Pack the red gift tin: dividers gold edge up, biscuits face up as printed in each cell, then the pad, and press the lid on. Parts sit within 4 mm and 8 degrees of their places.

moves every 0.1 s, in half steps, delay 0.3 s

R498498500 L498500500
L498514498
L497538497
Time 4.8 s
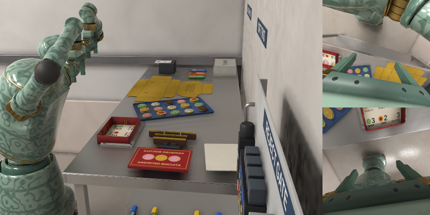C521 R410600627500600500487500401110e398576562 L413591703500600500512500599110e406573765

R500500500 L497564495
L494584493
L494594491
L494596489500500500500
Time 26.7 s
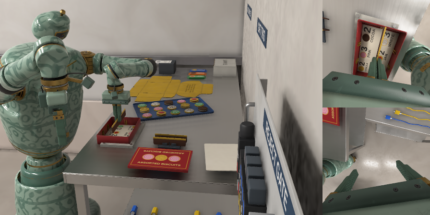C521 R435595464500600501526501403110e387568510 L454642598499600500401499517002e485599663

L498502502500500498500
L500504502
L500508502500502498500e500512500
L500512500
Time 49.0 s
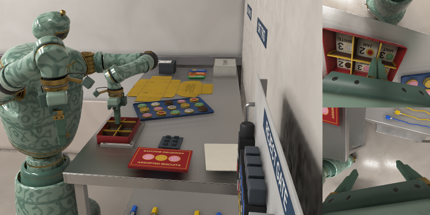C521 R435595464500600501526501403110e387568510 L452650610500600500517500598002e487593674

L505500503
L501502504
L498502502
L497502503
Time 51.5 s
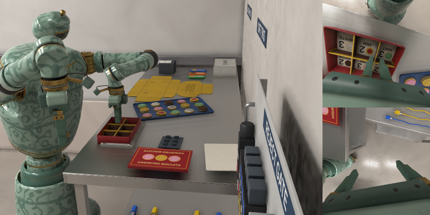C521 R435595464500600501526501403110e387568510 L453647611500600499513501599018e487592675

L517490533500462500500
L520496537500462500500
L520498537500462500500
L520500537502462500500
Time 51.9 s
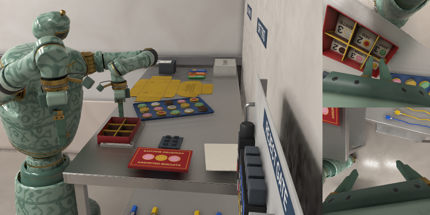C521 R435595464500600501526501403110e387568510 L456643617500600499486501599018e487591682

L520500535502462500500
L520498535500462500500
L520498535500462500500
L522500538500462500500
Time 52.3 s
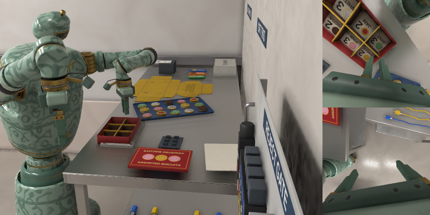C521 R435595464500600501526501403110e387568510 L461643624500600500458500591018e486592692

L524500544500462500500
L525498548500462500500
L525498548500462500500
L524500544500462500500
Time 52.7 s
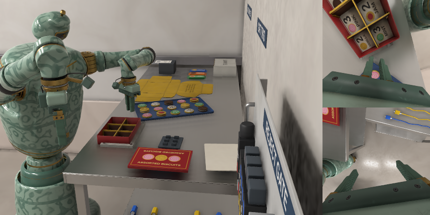C521 R435595464500600501526501403110e387568510 L466643632500600500434500575018e483593701

L521500541500460500500
L517500539500460500500
L514500538500462500500
L511498534500462500500
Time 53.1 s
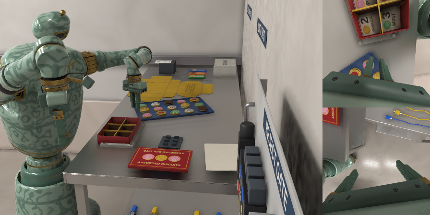C521 R435595464500600501526501403110e387568510 L471643642500600499416500554018e478594713

L509498531502462500500
L506500527502462500500
L503500526500462500500
L499500525500462500500
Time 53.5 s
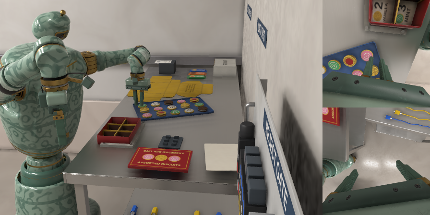C521 R435595464500600501526501403110e387568510 L474643650500600499404500527018e473595722

L497502525500462500500
L498504527500462500500
L498506531500462500500
L501512533500462500500
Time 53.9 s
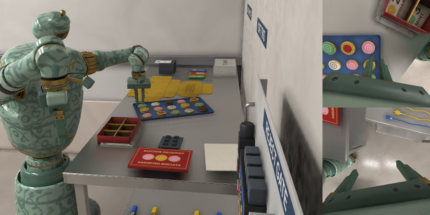C521 R435595464500600501526501403110e387568510 L475643655500600500400500499018e469595727

L503516532500462500500
L507520531500462500500
L509524533500462500500
L509520531500466500500
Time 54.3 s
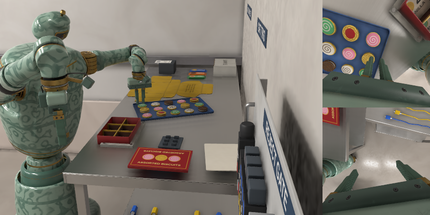C521 R435595464500600501526501403110e387568510 L475646662500600499404500471018e464595733

L507512523500474500500
L505508513500484500500
L501506506
L500504500
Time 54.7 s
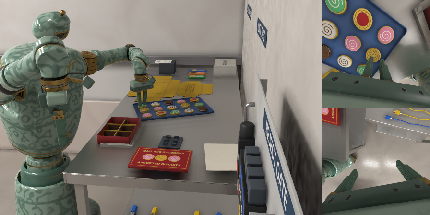C521 R435595464500600501526501403110e387568510 L477650668500600499414500449018e458595738

hold
L498500500
hold
hold
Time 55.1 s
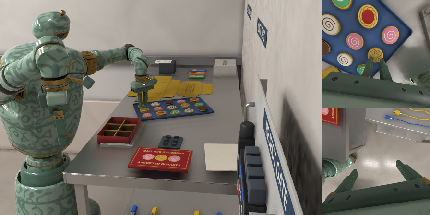C521 R435595464500600501526501403110e387568510 L478651669500600500418500443018e456595739

L506510499500500500537
L511520496
L507526496
L502522500
L500512500
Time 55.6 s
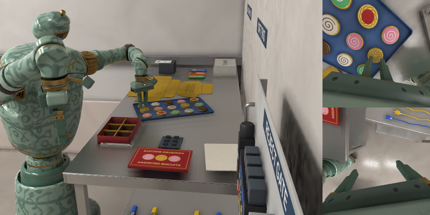C521 R435595464500600500526501403110e387568510 L478652669500600500418500443035e457596739

hold
hold
hold
L498500502500500500497
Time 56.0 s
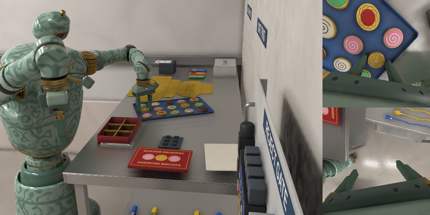C521 R435595464500600500526501403110e387568510 L479657669500600500418500443055e458597738

hold
L498498500500500500497
hold
L500498500500500500497
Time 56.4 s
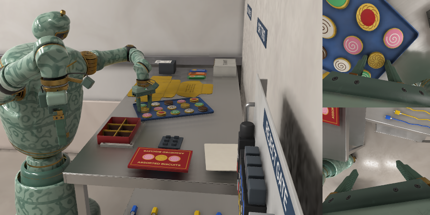C521 R435595464500600501526501403110e387568510 L479657669500600500418500443052e458597738

hold
L500500500500500500497
hold
L498486500
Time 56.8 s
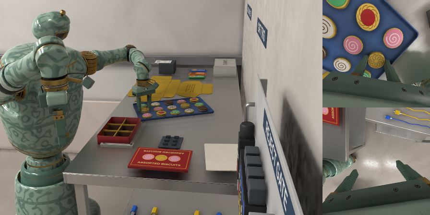C521 R435595464500600501526501403110e387568510 L479657669500600500418500443047e458597738

L498462500
L496440491
L491428469
L488436443
L483462422502500500500
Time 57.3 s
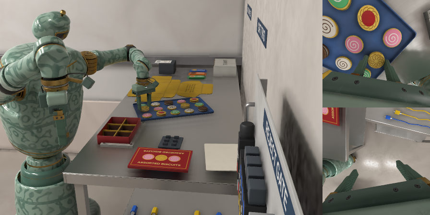C521 R435595464500600501526501403110e387568510 L479653669500600500418500443046e458596738

L480484408
L479496402
L479500400
L479500400e553502395
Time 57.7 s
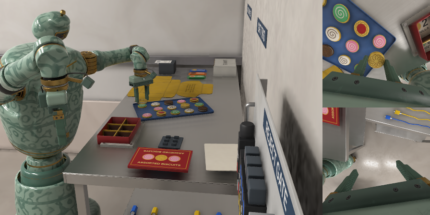C521 R435595464500600500526500403110e387568510 L477641658500600500418500443046e467596729

L479502400
L480504404
L480506416
L484504436
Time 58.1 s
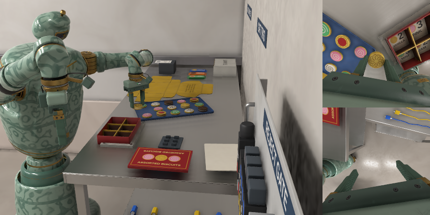C521 R435595464500600500526500403110e387568510 L472641636500600500418500443046e481598707

L492502461
L497504484
L500504498
hold
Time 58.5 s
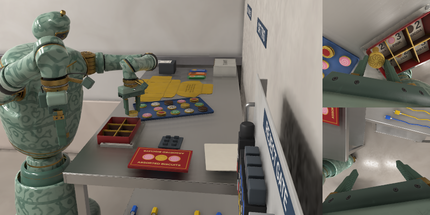C521 R435595464500600500526500403110e387568510 L468642618500600500418500443046e486598688

hold
hold
L494518501
L490538502
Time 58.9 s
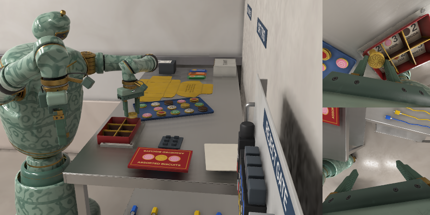C521 R435595464500600500526501403110e387568510 L468643616500600500418500443046e486599686

L492546502
L498542500
L500526500
hold
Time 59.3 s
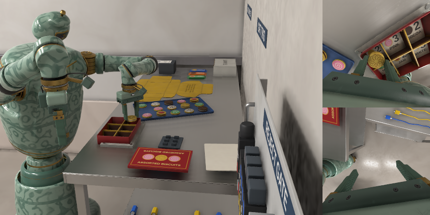C521 R435595464500600501526501403110e387568510 L467648616500600500418500443046e486601686

hold
hold
L498508502
L498516502500498500500
L498518502
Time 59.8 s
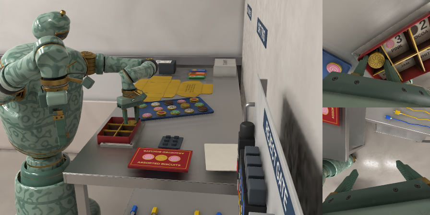C521 R435595464500600501526501403110e387568510 L467653616500600500418500443046e486605686

L498514500
L498508500
hold
hold
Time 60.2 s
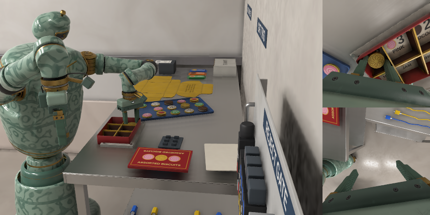C521 R435595464500600501526501403110e387568510 L467655617500600500418500442046e486606687

hold
L500500502500500500504
hold
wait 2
L498482500
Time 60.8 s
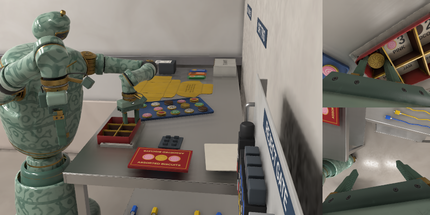C521 R435595464500600501526501403110e387568510 L467657617500600500418500442047e485607687

L498448500
L513430514
L537440537
L558464559
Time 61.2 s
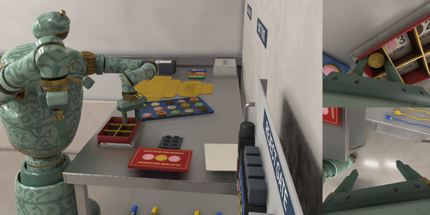C521 R435595464500600501526501403110e387568510 L467656617500600500418500442050e486606687

L570484569
L573496572
L573500572
L573498574
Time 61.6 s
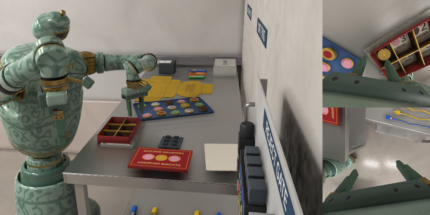C521 R435595464500600501526501403110e387568510 L474644623500600500418500442050e485599695

L575498572
L575500572
L573500572
L573500572500500498500
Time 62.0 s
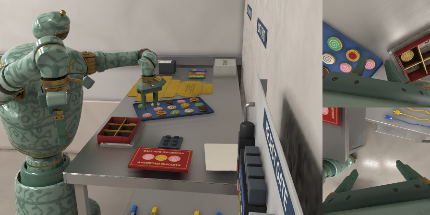C521 R435595464500600501526501403110e387568510 L490643639500600500418500443050e479596711

L575498572
L575500572
L575502572500500500500
L572508570
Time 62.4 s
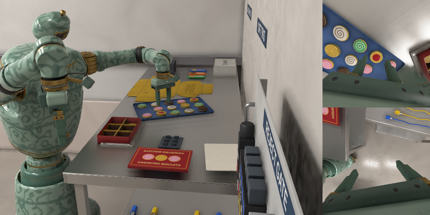C521 R435595464500600501526501403110e387568510 L506644655500600500418500443050e474595720

L570520569500500498500
L562528558
L544526542
L525518523
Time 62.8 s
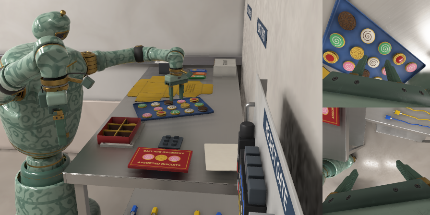C521 R435595464500600501526501403110e387568510 L522645670499600500418499443050e472595723

L510512510
L502506502
hold
hold
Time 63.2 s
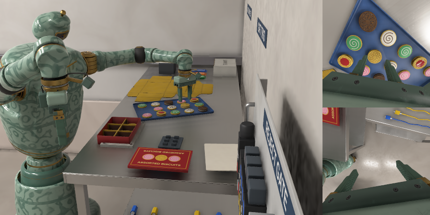C521 R435595464500600500526501403110e387568510 L532650680499600499418499443050e473596722

hold
L497514503500500500504
L497530505
L497536505
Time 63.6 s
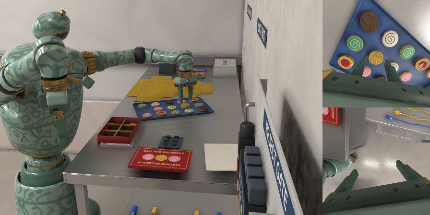C521 R435595464500600501526501403110e387568510 L532651680500600500418500443050e473596722

L498530502
L498516500
hold
hold
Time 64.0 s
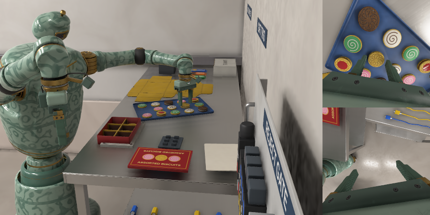C521 R435595464500600501526501403110e387568510 L532656681500600500418500443054e472598723

hold
L498500500500500500497
hold
L498498500500500500497
hold
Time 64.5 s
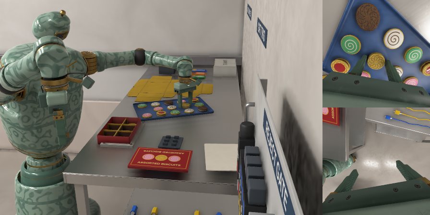C521 R435595464500600500526501403110e387568510 L532658681500600500418500443054e472599723

L500498500500500500497
hold
hold
L498500500500500500497
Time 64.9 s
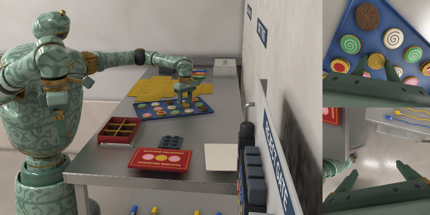C521 R435595464500600501526501403110e387568510 L532658681500600500418500443048e472599723

L498486500
L498462502
L490438492
L472426475
L452438455
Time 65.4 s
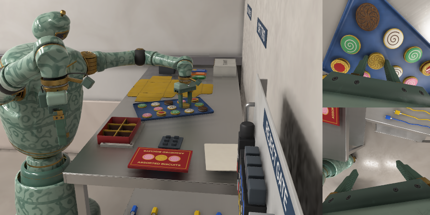C521 R435595464500600500526501403110e387568510 L532657681500600500418500443046e472599723

L434464438
L426488430
L423498426
L420500423
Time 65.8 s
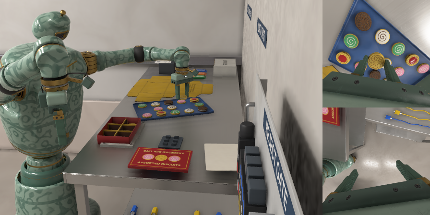C521 R435595464500600500526501403110e387568510 L526644675500600500418500443046e472595724

L421502425500500502500
L421502425
L423502424
L423502424
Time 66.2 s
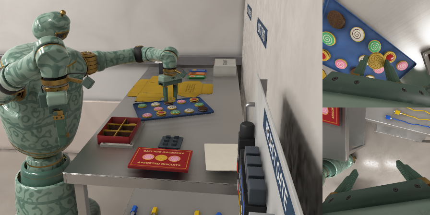C521 R435595464500600501526501403110e387568510 L511642660501600500418500443046e473595722

L421500425
L421500425500500500500
L423502424
L425504426
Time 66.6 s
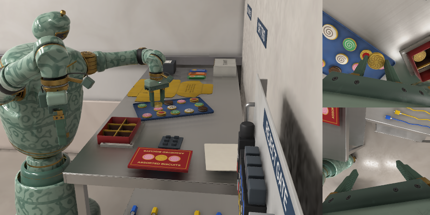C521 R435595464500600500526501403110e387568510 L494643644500600500418500443046e478597714

L425508426
L433510437
L451508451
L469508472
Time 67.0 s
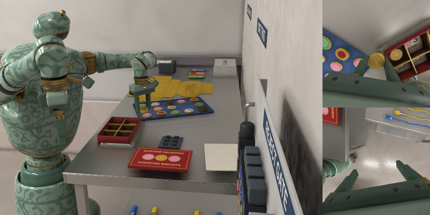C521 R435595464500600500526500403110e387568510 L478643628501600500418500443046e484599700

L485508489
hold
L500500500
hold
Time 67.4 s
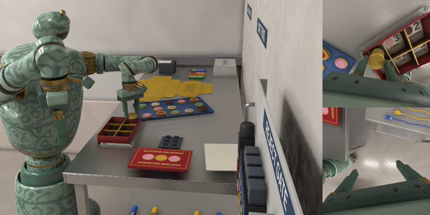C521 R435595464500600500526501403110e387568510 L467645617500600500418500443046e486601686

hold
hold
L500520500
L500538500
L500540500
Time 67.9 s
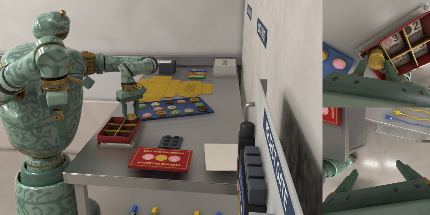C521 R435595464500600501526501403110e387568510 L467646617500600499418500443046e486602686

L500530500
L498518500
hold
hold
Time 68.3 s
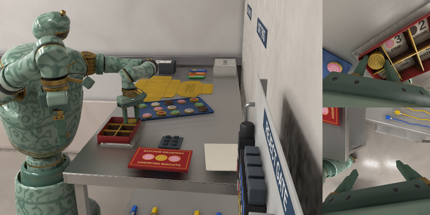C521 R435595464500600501526501403110e387568510 L467653616500600499418500443046e486605686

hold
L500498502502502500505
hold
L500498500500500500500
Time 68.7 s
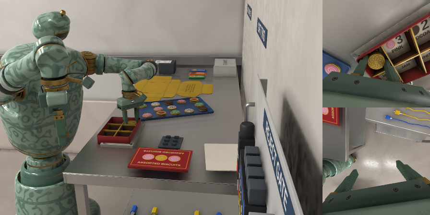C521 R435595464500600501526501403110e387568510 L467654616500600499418500443046e486607686

hold
L498496500
L498474500
L501452506
L511446530
L522458557
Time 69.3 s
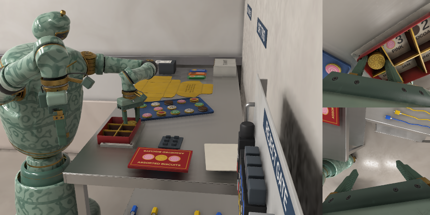C521 R435595464500600501526501403110e387568510 L467654616500600500418500443051e486606686

L530476575
L536492580
L536502582
L534510583
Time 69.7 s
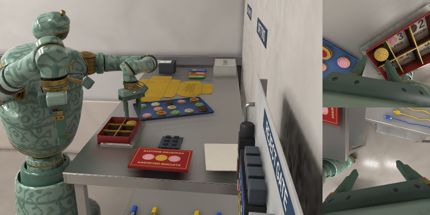C521 R435595464500600501526501403110e387568510 L469644622500600500418500443051e485600693

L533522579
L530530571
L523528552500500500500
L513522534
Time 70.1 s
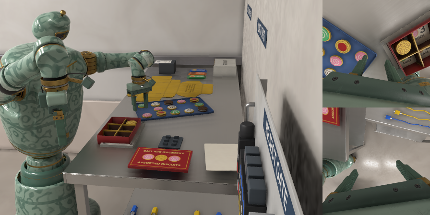C521 R435595464500600501526501403110e387568510 L477644640500600500418500443051e479598712

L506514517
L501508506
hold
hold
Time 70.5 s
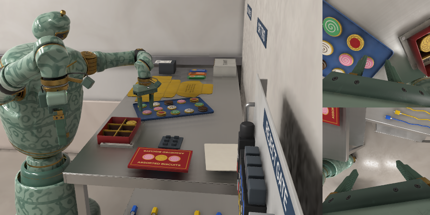C521 R435595464500600501526501403110e387568510 L482650651500600500418500443051e472599723

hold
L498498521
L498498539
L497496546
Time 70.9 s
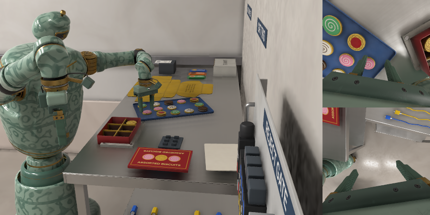C521 R435595464500600501526501403110e387568510 L483651652500600500418500443051e471599724

L498494539
L501496522
L500502508
hold
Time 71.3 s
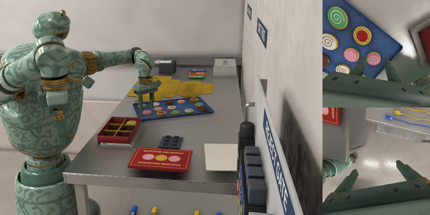C521 R435595464500600501526501403110e387568510 L483651660500600500418500443051e467598730

hold
hold
L498512500500500500504
L498526500
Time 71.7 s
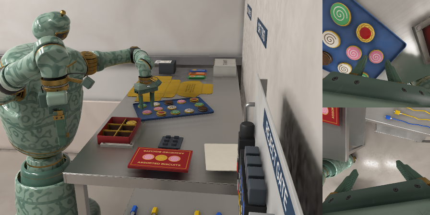C521 R435595464500600501526501403110e387568510 L483651662500600500418500443051e464598732

L498530502
L500524502
L500514500
hold
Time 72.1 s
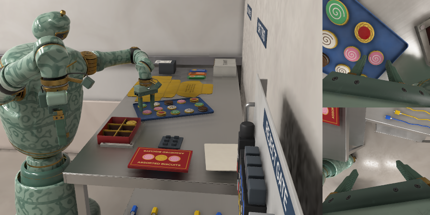C521 R435595464500600501526501403110e387568510 L483655662500600500418500443055e464598732

hold
hold
L498498500500500500497
hold
L500500500500500500497
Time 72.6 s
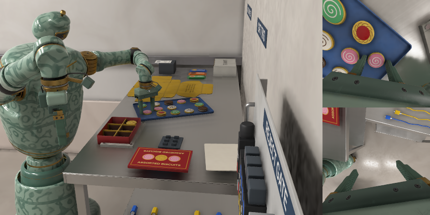C521 R435595464500600501526501403110e387568510 L483658662500600500418500443055e464599732

hold
L500500502500500500497
L498498502
L498498500500498500497
